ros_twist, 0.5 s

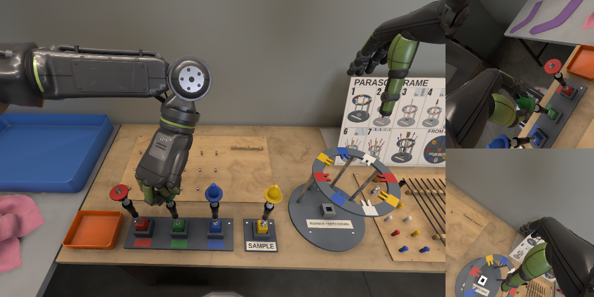R 423 -255 412, 0 0 -100, 100 0 0, 96, tips 15 -12 123, 21 106 124, 4 106 125, -13 107 122, -28 104 102. L 326 115 240, 0 0 -100, 88 -47 0, 18, tips 15 -29 125, 25 -62 127, 6 -62 126, -9 -41 58, -21 -40 53. Base. Head 0 49. Camera 101 -3 619, 66 0 -75, 0 -100 0

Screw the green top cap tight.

right_twist: {linear: {x: 0.000, y: 0.001, z: 0.000}, angular: {x: 0.00, y: 0.00, z: 0.00}}
right_gripper: {position: 0.096}
right_thumb: {thumb_x: 0.000, thumb_y: 0.000, thumb_z: 0.000}
right_index: {index_x: 0.000, index_y: 0.000, index_z: 0.000}
right_middle: {middle_x: 0.000, middle_y: 0.000, middle_z: 0.000}
right_ring: {ring_x: 0.000, ring_y: 0.000, ring_z: 0.000}
right_little: {little_x: 0.000, little_y: 0.000, little_z: 0.000}
left_twist: {linear: {x: 0.000, y: 0.001, z: 0.000}, angular: {x: 0.00, y: 0.00, z: 0.00}}
left_gripper: {position: 0.032}
left_thumb: {thumb_x: 0.000, thumb_y: 0.015, thumb_z: 0.000}
left_index: {index_x: -0.001, index_y: -0.018, index_z: -0.002}
left_middle: {middle_x: 0.000, middle_y: -0.018, middle_z: -0.001}
left_ring: {ring_x: 0.000, ring_y: 0.000, ring_z: 0.006}
left_little: {little_x: -0.001, little_y: 0.000, little_z: 0.007}
cmd_vel: {linear: {x: 0.000, y: 0.000}, angular: {z: 0.000}}
head: {pan: 0.00, tilt: 0.00}
